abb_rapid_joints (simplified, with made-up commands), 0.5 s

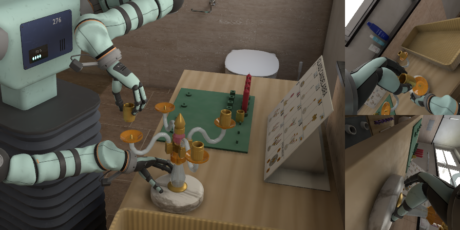R joints 40 29 -69 94 3 -26 -4, 468 34 36, 80 14 -58, -12 99 8, 79, tips 2 -5 103, 13 89 104, 3 85 105. L joints 105 23 -79 104 107 -121 154, 422 -66 300, 2 2 -100, -98 -20 -2, 22, tips 12 -21 104, 19 -56 105, 5 -56 105. Torso joints 290. Base. Camera 1036 -834 818, -47 74 -48, 84 55 2
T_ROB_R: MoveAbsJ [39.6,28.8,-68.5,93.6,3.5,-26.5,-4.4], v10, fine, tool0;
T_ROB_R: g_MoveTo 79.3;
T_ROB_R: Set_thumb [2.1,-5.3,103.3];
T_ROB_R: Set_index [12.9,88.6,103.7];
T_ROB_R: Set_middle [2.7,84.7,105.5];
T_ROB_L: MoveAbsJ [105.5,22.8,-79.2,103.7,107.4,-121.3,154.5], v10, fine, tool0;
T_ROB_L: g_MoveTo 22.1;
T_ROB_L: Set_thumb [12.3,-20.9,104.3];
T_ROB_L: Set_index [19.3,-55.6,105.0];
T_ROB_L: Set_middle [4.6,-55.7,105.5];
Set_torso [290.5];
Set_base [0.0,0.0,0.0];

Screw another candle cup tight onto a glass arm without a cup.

T_ROB_R: MoveAbsJ [39.7,28.7,-68.8,92.8,3.7,-26.2,-4.4], v10, fine, tool0;
T_ROB_R: g_MoveTo 78.4;
T_ROB_R: Set_thumb [12.5,-6.2,104.5];
T_ROB_R: Set_index [17.8,85.5,105.1];
T_ROB_R: Set_middle [3.1,84.4,105.4];
T_ROB_L: MoveAbsJ [102.8,21.9,-80.5,104.1,103.8,-120.4,155.2], v50, fine, tool0;
T_ROB_L: g_MoveTo 7.4;
T_ROB_L: Set_thumb [13.0,-39.9,98.4];
T_ROB_L: Set_index [18.7,-47.6,102.5];
T_ROB_L: Set_middle [5.2,-45.6,101.4];
Set_torso [289.4];
Set_base [0.1,-0.1,0.0];
